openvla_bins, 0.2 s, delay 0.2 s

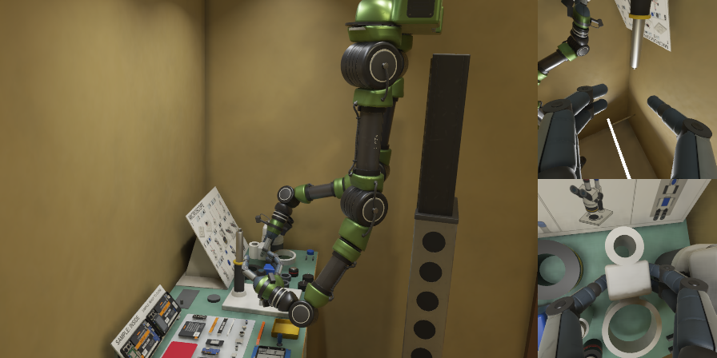R -16 277 2021, -34 78 52, 25 -46 85, 45, tips 0 -31 144, 12 31 147, -12 31 146. L -31 243 1559, -28 -58 76, -94 -1 -34, 54, tips 0 36 145, 12 -35 146, -12 -35 146. Base. Camera 1591, 3 -97 -23

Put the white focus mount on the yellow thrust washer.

128 112 124 128 128 128 61 128 128 128 128 128 128 128 128 128 128 128 128 128 128 128 110 128 128 128 128 128 128 128 128 128 128 128 128
